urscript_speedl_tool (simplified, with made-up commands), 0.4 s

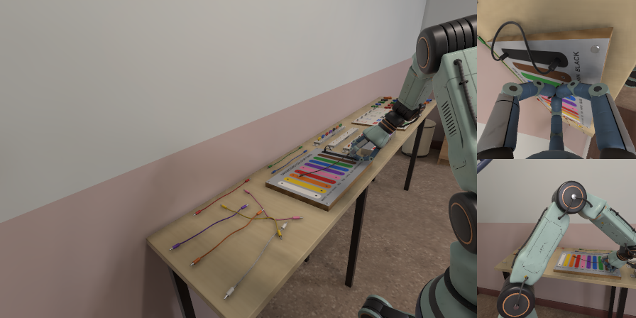R 421 445 883, -62 77 15, 2 21 -98, 4, tips 0 -10 133, 7 4 132, -10 6 133. Base. Camera 495, -4 42 91, 100 9 0

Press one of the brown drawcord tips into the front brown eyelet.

speedl(in_tool([0.014, 0.007, 0.017, 0.17, 0.12, -0.15]), a=5)
rq_move(254)
set_thumb([0.000, 0.000, 0.000])
set_index([0.000, 0.000, 0.000])
set_middle([0.000, 0.000, 0.000])
set_base([0.000, 0.000, 0.000])
